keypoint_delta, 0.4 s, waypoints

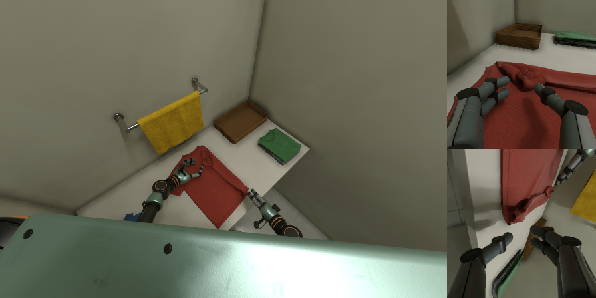R 145 720 203, -40 46 79, -53 -82 21, 28, tips 0 -23 145, 12 22 146, -12 22 146. L -146 741 377, 55 39 74, 80 0 -60, 40, tips 0 29 145, 12 -28 146, -12 -28 146. Base. Head 5 57. Camera 790, 0 84 54, 100 0 0

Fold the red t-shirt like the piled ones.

R500500499502503500497496502t500500500i500500500m500500500 L474456459504499497497499503t500500500i500500500m500499500 B500500500
